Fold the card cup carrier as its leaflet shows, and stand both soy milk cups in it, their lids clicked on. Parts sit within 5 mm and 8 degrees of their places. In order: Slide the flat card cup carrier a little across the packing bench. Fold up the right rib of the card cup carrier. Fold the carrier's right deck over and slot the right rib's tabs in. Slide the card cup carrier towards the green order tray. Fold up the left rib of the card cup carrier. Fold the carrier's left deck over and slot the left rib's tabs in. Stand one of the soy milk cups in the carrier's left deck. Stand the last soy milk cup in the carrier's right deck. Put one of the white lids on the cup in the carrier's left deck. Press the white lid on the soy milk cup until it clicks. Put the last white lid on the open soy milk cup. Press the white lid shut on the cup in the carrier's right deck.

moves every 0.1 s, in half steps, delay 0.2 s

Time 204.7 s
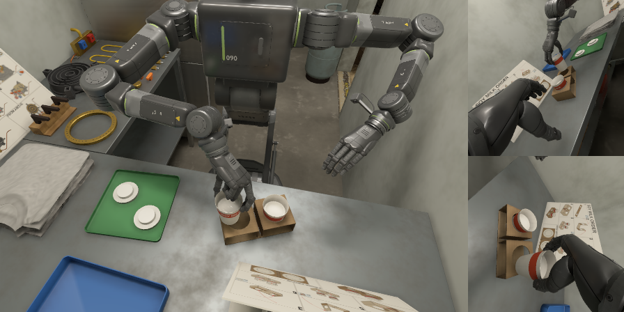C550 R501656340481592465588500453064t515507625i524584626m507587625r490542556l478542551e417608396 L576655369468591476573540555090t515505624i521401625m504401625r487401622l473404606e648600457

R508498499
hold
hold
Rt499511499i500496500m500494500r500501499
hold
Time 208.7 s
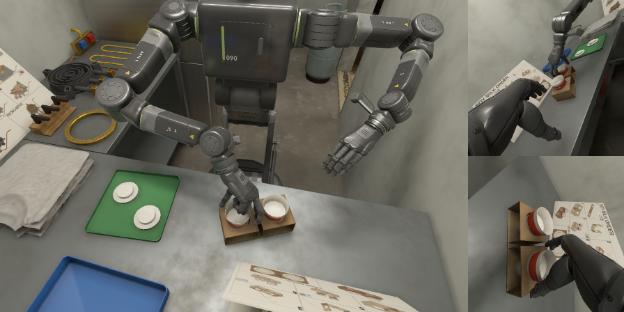C550 R505672340481592465588500453096t515491624i524603625m507603625r490541563l479539558e420618397 L576655369468591476573541555090t515505624i521401625m504401625r487401622l473404606e648600457

R498480500r500500502
R496464500
R492450501e491466495
R474446503502502500500
R450452505504506498500
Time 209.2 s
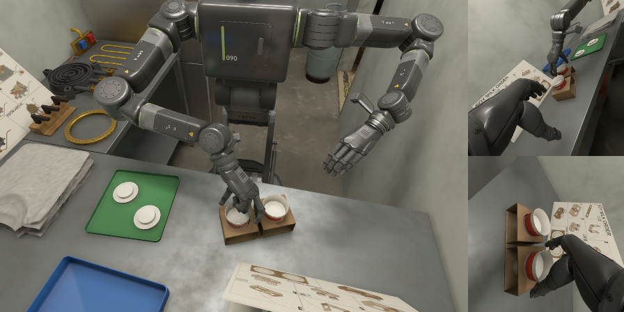C550 R504667340481592464588500453096t515491624i524603625m507603625r490541565l478539559e419613396 L576655369468591476573540555090t515505624i521401625m504401625r487401622l473404606e648600457

R422470508507512493500
R400484506511520489500
R386494507515526484500
R384496508518530482500e430488559
R382498506520532484500
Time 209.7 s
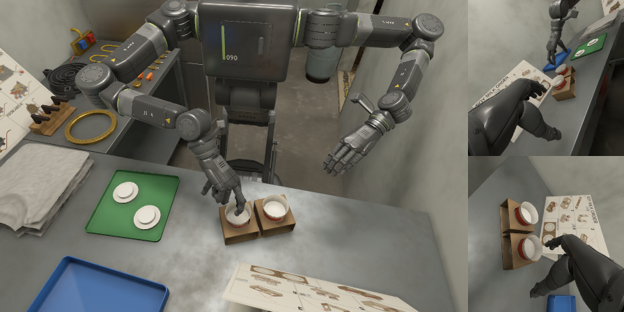C550 R486658341483595472582498443096t515491624i524603625m507603625r490541565l478539559e403609406 L576655369468591476573541555090t515505624i521401625m504401625r487401622l473404606e648600456

R382498506519532484500
R386498505518532482500
R388502507519530484500
R400512506515526486500
R416524504509518491500
